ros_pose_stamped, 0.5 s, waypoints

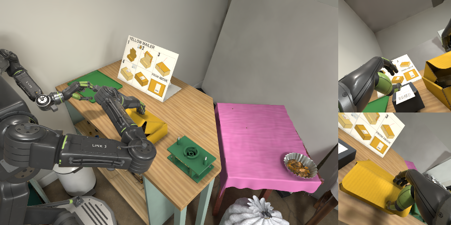R 473 -103 162, 9 0 -100, 100 0 9, 61, tips 15 9 125, 21 85 125, 4 85 125, -12 86 122, -26 83 111. L 424 168 170, 77 -31 -56, -59 -3 -80, 30, tips 15 -24 124, 24 -69 125, 6 -70 125, -10 -41 66, -22 -40 60. Base. Camera 20 -778 883, 54 52 -67, 69 -72 0
right_pose: {position: {x: 0.4725, y: -0.1034, z: 0.1619}, orientation: {x: 0.708, y: 0.705, z: 0.031, w: 0.031}}
right_gripper: {position: 0.0607}
right_thumb: {thumb_x: 0.0147, thumb_y: 0.0091, thumb_z: 0.1245}
right_index: {index_x: 0.0209, index_y: 0.0848, index_z: 0.1254}
right_middle: {middle_x: 0.0039, middle_y: 0.0848, middle_z: 0.1253}
right_ring: {ring_x: -0.0123, ring_y: 0.0855, ring_z: 0.1220}
right_little: {little_x: -0.0264, little_y: 0.0834, little_z: 0.1107}
left_pose: {position: {x: 0.4244, y: 0.1681, z: 0.1700}, orientation: {x: -0.580, y: 0.665, z: -0.421, w: 0.211}}
left_gripper: {position: 0.0302}
left_thumb: {thumb_x: 0.0152, thumb_y: -0.0243, thumb_z: 0.1243}
left_index: {index_x: 0.0238, index_y: -0.0695, index_z: 0.1252}
left_middle: {middle_x: 0.0062, middle_y: -0.0696, middle_z: 0.1253}
left_ring: {ring_x: -0.0097, ring_y: -0.0406, ring_z: 0.0659}
left_little: {little_x: -0.0216, little_y: -0.0395, little_z: 0.0595}
base: {forward: 0.0000, left: 0.0000, turn_left: 0.000}

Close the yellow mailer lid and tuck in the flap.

right_pose: {position: {x: 0.4657, y: -0.1031, z: 0.1506}, orientation: {x: 0.703, y: 0.706, z: 0.062, w: 0.059}}
right_gripper: {position: 0.0603}
right_thumb: {thumb_x: 0.0148, thumb_y: 0.0083, thumb_z: 0.1246}
right_index: {index_x: 0.0209, index_y: 0.0846, index_z: 0.1254}
right_middle: {middle_x: 0.0039, middle_y: 0.0844, middle_z: 0.1252}
right_ring: {ring_x: -0.0123, ring_y: 0.0853, ring_z: 0.1220}
right_little: {little_x: -0.0275, little_y: 0.0868, little_z: 0.1090}
left_pose: {position: {x: 0.4251, y: 0.1693, z: 0.1705}, orientation: {x: -0.580, y: 0.664, z: -0.422, w: 0.211}}
left_gripper: {position: 0.0304}
left_thumb: {thumb_x: 0.0153, thumb_y: -0.0239, thumb_z: 0.1242}
left_middle: {middle_x: 0.0061, middle_y: -0.0696, middle_z: 0.1253}
left_ring: {ring_x: -0.0097, ring_y: -0.0406, ring_z: 0.0654}
left_little: {little_x: -0.0212, little_y: -0.0395, little_z: 0.0589}
base: {forward: 0.0002, left: 0.0003, turn_left: 0.000}
